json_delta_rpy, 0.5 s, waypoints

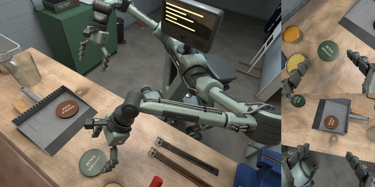R 559 57 139, 32 32 -89, 71 -71 0, 116. L 553 432 66, 47 11 -88, 19 -98 -2, 116. Camera 490 643 601, -19 -63 -75, -97 21 7

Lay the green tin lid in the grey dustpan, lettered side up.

{"right": {"position": {"x": -0.4, "y": -0.2, "z": -0.7}, "rotation": {"roll": 0.0, "pitch": -0.1, "yaw": 0.0}}, "left": {"position": {"x": 31.6, "y": 7.4, "z": -48.4}, "rotation": {"roll": -1.0, "pitch": 0.6, "yaw": -1.1}}}
